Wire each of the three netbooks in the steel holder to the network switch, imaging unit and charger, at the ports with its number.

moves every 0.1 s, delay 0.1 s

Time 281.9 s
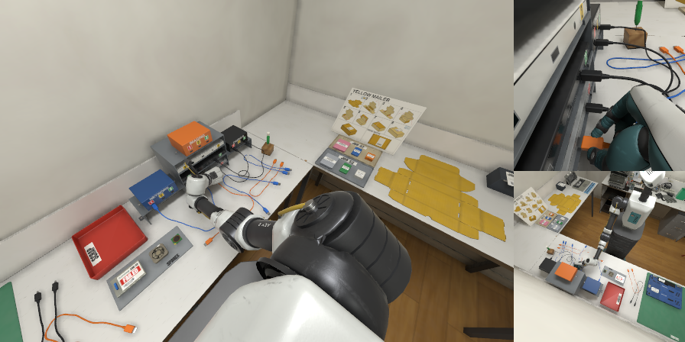C548 R439673397463579550578497562004t512531623i516556626m506545563r490543556l478542551e488619299 E450548

R491499502502505502500
R491498502502504502500i511454468
Rt513538480i512453467
hold
Rt512536481i512452466
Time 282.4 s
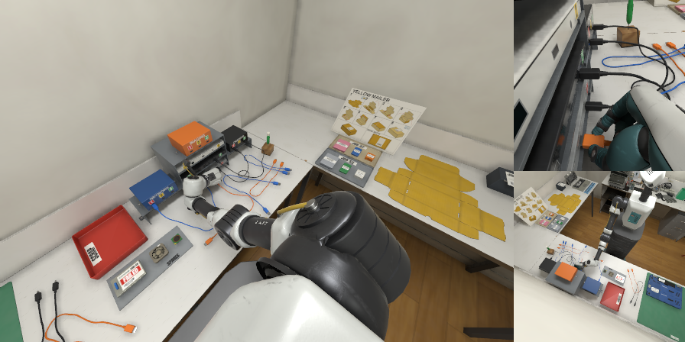C548 R438674397465577554582497557003t512534623i516559626m506545563r490543556l478542551e485616301 E450548

hold
R495498503501500501500
R494498504502501501500
R493497505502502502500
R492497505502502502500
R492498505502501502500t514536481
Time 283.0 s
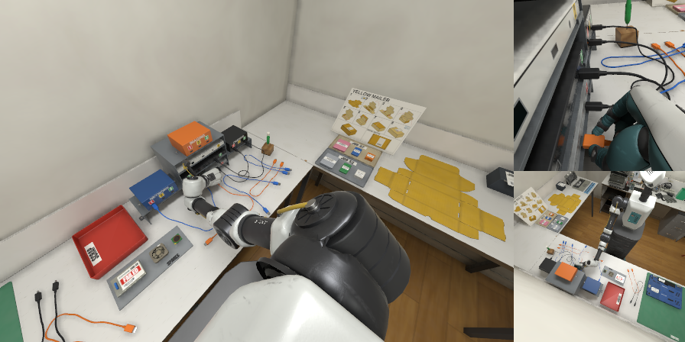C548 R438674398466576555583498555002t511535623i516559626m506545563r490543556l478542551e484616302 E450548

hold
hold
R495498503501499500500
R497498504499493498500t513530486i510457474
R500497505497486497500t513526489i509460478l500500499
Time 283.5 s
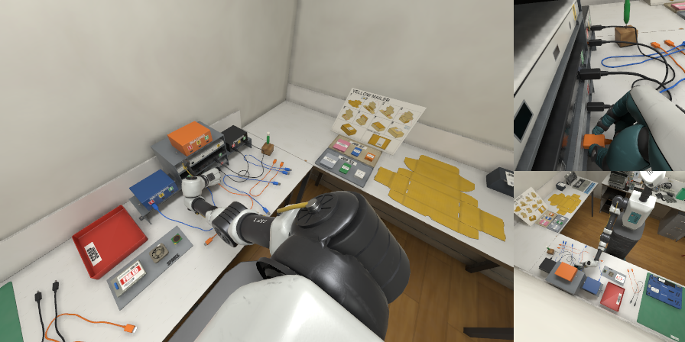C548 R437673398466575557584498554002t512535622i516559626m506545563r490543556l478542551e483615302 E450548

R503497505495482496500t513524490i508462480
R504497504496482496500t512523491i508464482
R504497501497488498500i507467483l501500500
R503497497i507470484
R502497496t507528490i506471485
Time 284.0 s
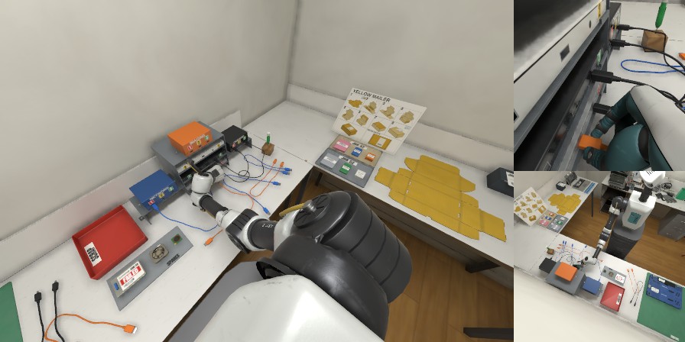C548 R440673398457580541567498574006t517529624i516555625m506545562r490543556l478542550e493621299 E450548

Rt506527490
hold
Rt505527490i506472485
Rt504520494i504479490
R500497499t501507498i501492497
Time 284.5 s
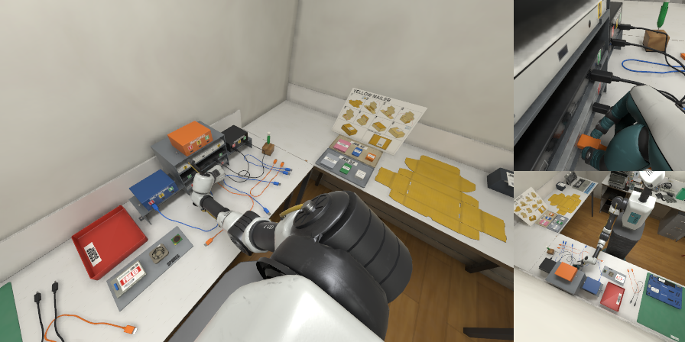C548 R440673397457580541567498574006t518529625i516554625m506545562r490543556l478542551e494622298 E450548

Rt500499500i500501500
R500498499t501497500i500503500
R500498499t501496500i499505500
R502495497t499491499i499515499m500499505r500498504l500498504
R504491495t498496500i499513500m500499504r500499504l500499503
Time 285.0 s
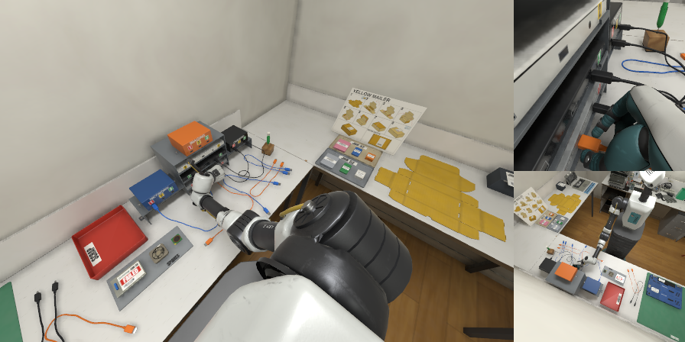C548 R440673398457580541567498574013t518524625i516559626m506545563r490543556l478542551e494621299 E450548

R507486492t498501500i500508500m500499507r500498507l501498505
R509482490500499499500t499505500i499500500r500499504l501499503
R509480489499495499500t499504500i500498500m500500506r500500503
R507481489497490499500m500499503r500500502l500500502
R506485491496486498500m500500502r500500502
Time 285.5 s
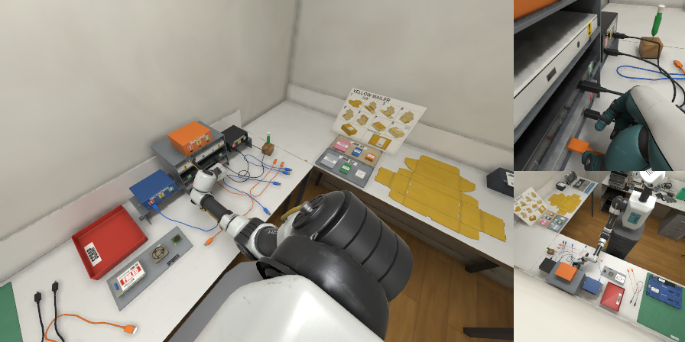C548 R444666394456581538564498577016t516525624i515569625m507543572r490541563l479539556e499625294 E450548

R505490492495483497500m500500502r500500502l500500502
R506494492496481497500r500500502l500500502
R506495493497481498500r500499501
R507496493497481498500l501500501
R508496493497481497500
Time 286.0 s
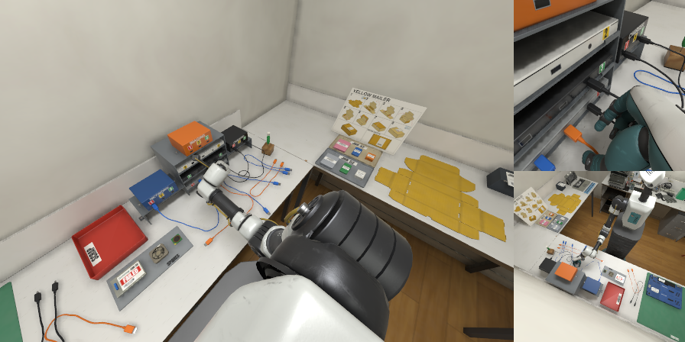C548 R446663390451585518538502593016t515525625i515568625m507543574r490540566l478539559e509628293 E450548

R510497493498480497500
R511498493498480498500
R512497493497481498500
R513498493497481498500
R513498492497481498500
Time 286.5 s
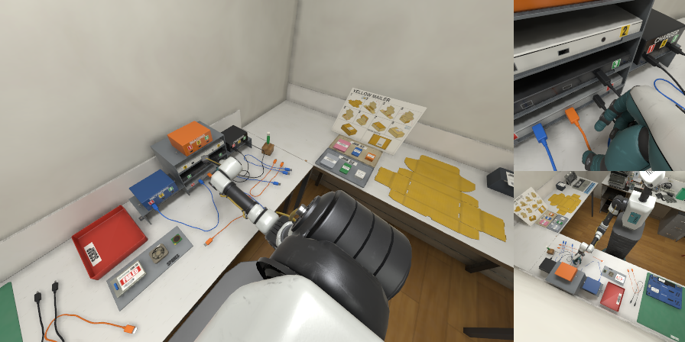C548 R451662386452588497504506600016t515525625i515568625m507543574r490540566l479539560e521629298 E450548

R514500492497481498500
R515499491496481498500
R517500491496481497500
R518500490496481497500
R519501490495481498500
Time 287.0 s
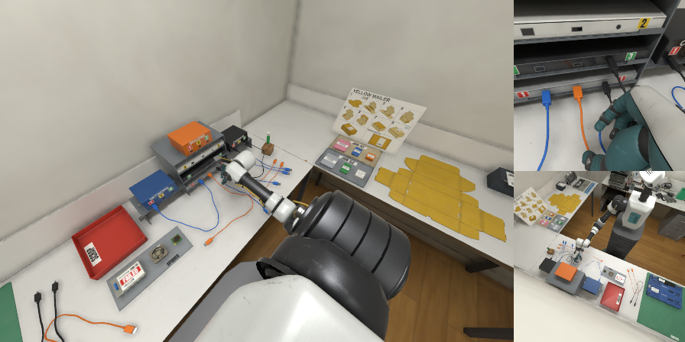C548 R461663380462589475468513594016t515525625i515568625m507543574r490540566l479539560e538623306 E450548

R520500489495481499500
R521500489495481499500
R521500488495481499500
R522499489495481499500
R524499489495481500500
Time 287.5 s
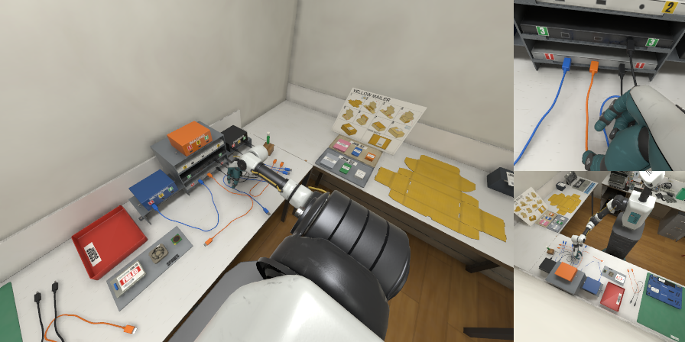C548 R471664375474587458442520579016t515525625i515568625m507543574r490540566l479539560e548617312 E450548

R525499488495481501500
R525498488496481501500
R526498488496481502500
R527499487497481503500
R529499487497481503500
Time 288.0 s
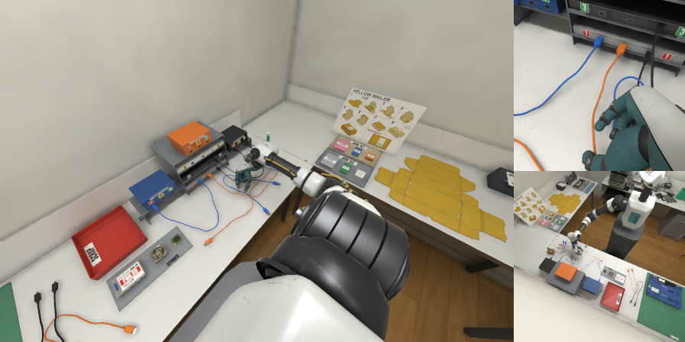C548 R484664369488583446419524553016t515525625i515568625m507543574r490540566l479539560e557608318 E450548

R530498486497481503500
R531498486498481503500
R531498485498481504500
R533498484498481504500
R533498484497481504500
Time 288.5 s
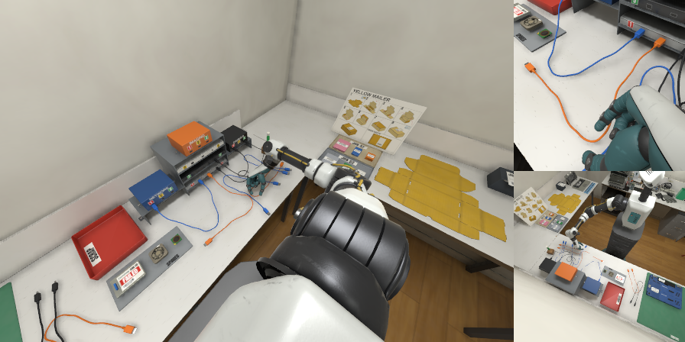C548 R501663361503581441404519522016t515525625i515568625m507543574r490540566l479539560e564599321 E450548

R533497483497481504500
R533494483496481504500
R533492483496482505500
R528489484496483506500
R524487484496483507500
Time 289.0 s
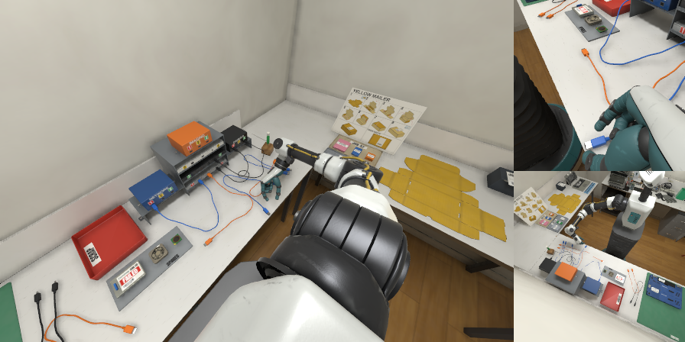C548 R518661353515578440401511490016t515525625i515568625m507543574r490540566l479539560e569593323 E450548

R516486487497486508500
R509488490498490508500
R503491495499494505500
hold
hold
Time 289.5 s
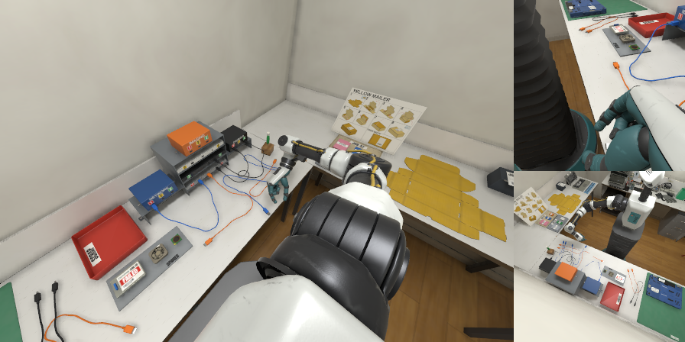C548 R524657349518578440404499471016t515525625i515568625m507543574r490540566l479539560e572587324 E450548

hold
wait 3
R498499499
hold
hold
hold
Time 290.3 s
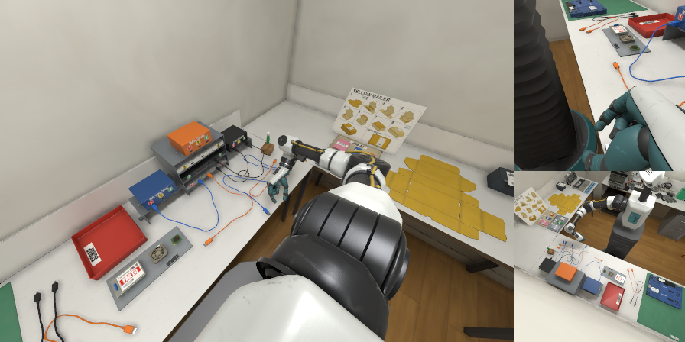C548 R524657349518578440404499471016t515525625i515568625m507543574r490540566l479539560e572588324 E450548

B499498504
B495493516
R500498499 B491486533
B487479549
B484473561
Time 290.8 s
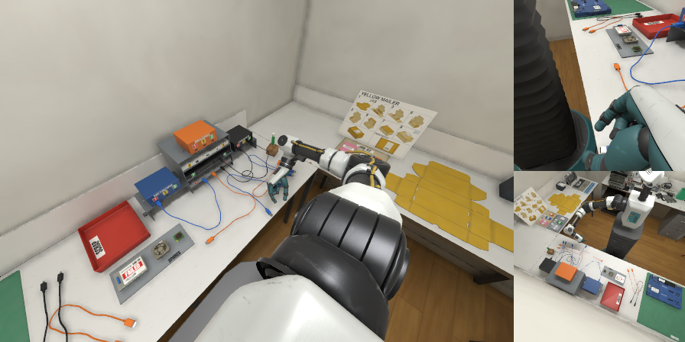C548 R525656349518578440404500471016t515525625i515568625m507543574r490540566l479539560e573588325 E450548

B482470567
B482470566
B484473561
R497498498500500499500 B487478551
B491484537
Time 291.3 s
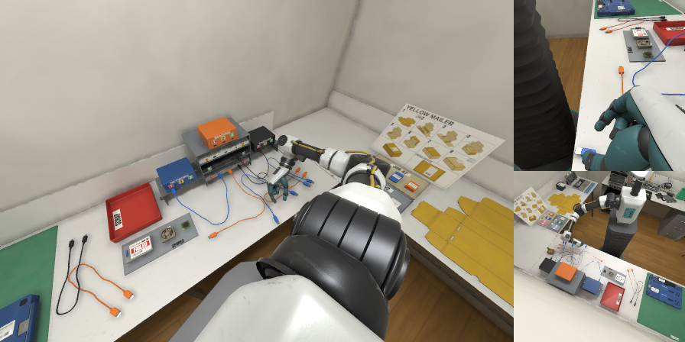C548 R523657349518578440404499471016t515525625i515568625m507543574r490540566l479539560e571588322 E450548

B495492519
hold
hold
hold
hold
